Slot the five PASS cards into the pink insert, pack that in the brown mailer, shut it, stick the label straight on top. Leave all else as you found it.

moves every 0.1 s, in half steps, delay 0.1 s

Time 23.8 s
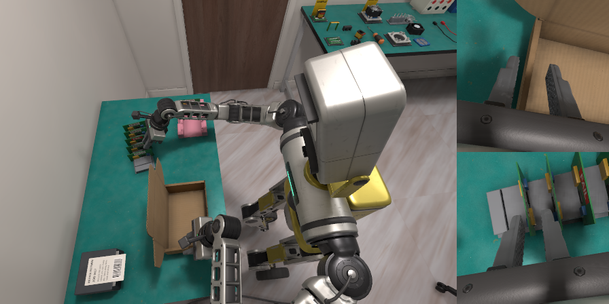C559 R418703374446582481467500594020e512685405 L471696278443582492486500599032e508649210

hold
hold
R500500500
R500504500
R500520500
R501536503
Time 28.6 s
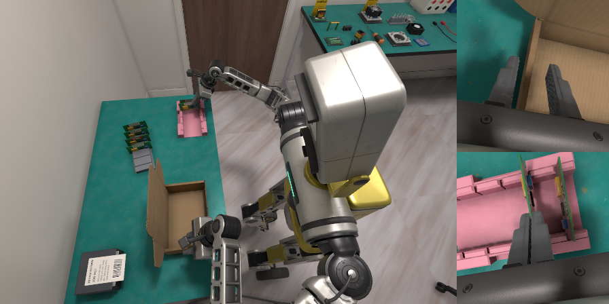C559 R465707438448585492485500599000e559685425 L471696278443582492486500599032e508649210

R504528500500500512500
R503528499
R500518500
hold
hold
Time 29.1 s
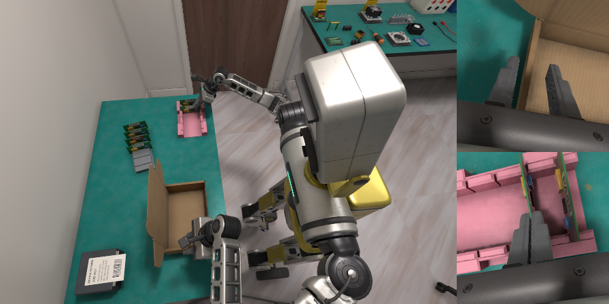C559 R465712438443582492485499599000e562689422 L472696278443582492486500599032e508649210

hold
R500500500498500499520
hold
hold
hold
R500486500
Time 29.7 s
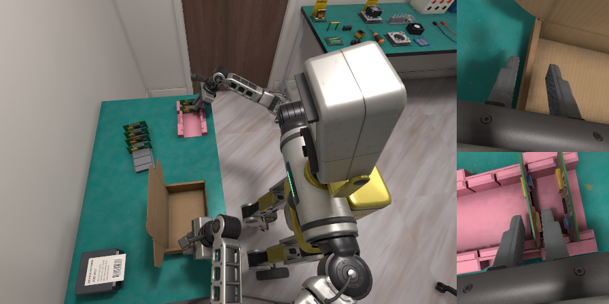C559 R465712438444582491485500599020e562688422 L472696278443582492486500599032e508649210

R497462498
R480448483502498501500
R454450457500496500500
R435464435500494500500e442482513
R428482424500492500500e436488507
